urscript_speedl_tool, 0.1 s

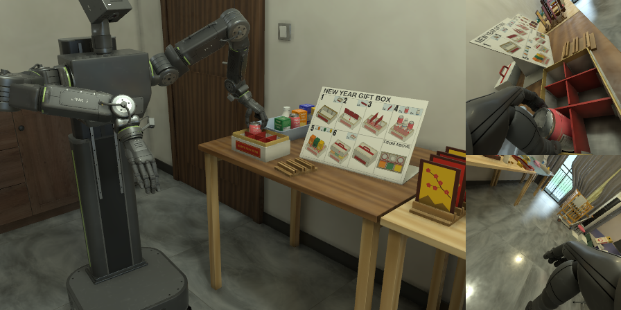R -234 461 1049, 0 100 0, 57 0 -82, 81, tips 13 -10 103, 18 89 104, 3 90 105, -11 90 102, -24 88 86. L 86 533 1786, -2 100 0, -94 -1 33, 47, tips 12 -8 104, 21 -67 105, 6 -68 105, -8 -36 47, -18 -35 43. Base. Camera 1386, -1 35 94, 100 2 0

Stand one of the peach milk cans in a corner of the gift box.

speedl(in_tool([0.000, 0.000, 0.000, 0.00, 0.00, 0.00]), a=5) # right
rq_move(0) # right
set_thumb([0.000, 0.000, 0.000]) # right
set_index([0.000, 0.000, 0.000]) # right
set_middle([0.000, 0.000, 0.000]) # right
set_ring([0.000, 0.000, 0.000]) # right
set_little([0.000, 0.000, 0.000]) # right
speedl(in_tool([0.000, 0.000, 0.000, 0.00, 0.00, 0.00]), a=5) # left
rq_move(100) # left
set_thumb([0.000, 0.000, 0.000]) # left
set_index([0.000, 0.000, 0.000]) # left
set_middle([0.000, 0.000, 0.000]) # left
set_ring([0.000, 0.000, 0.000]) # left
set_little([0.000, 0.000, 0.000]) # left
set_base([0.000, 0.000, 0.00])
